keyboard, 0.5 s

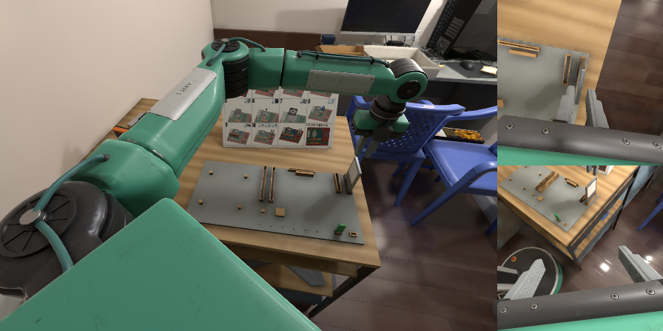R 474 286 106, -39 73 56, 80 -4 60, 110. L 321 421 441, 0 100 1, 99 0 -14, 18. Base. Head 40 47. Camera 572, 0 73 68, 100 0 0

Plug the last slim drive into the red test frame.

L> a1 f41 s7 k1
